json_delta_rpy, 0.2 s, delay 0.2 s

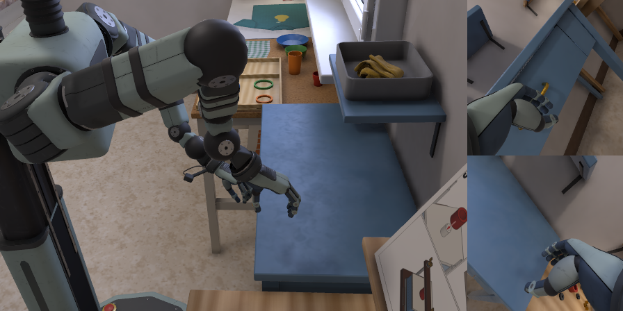R 447 -111 894, 1 0 -100, 99 -10 1, 55, tips 12 5 105, 18 72 105, 3 73 105, -11 73 102. L 395 198 670, 28 -19 -94, -78 53 -34, 12, tips 13 -27 105, 18 -51 105, 3 -52 105, -11 -52 102. Base. Camera 337 -849 1537, 3 83 -56, 100 -8 -6

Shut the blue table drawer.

{"right": {"position": {"x": 0.5, "y": 0.0, "z": -0.2}}, "left": {"position": {"x": -14.4, "y": 3.7, "z": 3.4}}}
